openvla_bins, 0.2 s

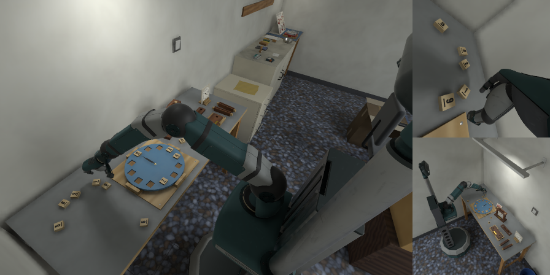R -496 161 908, -10 49 86, -99 1 -12, 33, tips 15 13 124, 15 80 125, 7 43 74. Base. Camera 847, 9 -73 -68

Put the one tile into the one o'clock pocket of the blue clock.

116 143 128 134 120 122 89 128 128 128 128 128 128 128 128 128 128 128 128
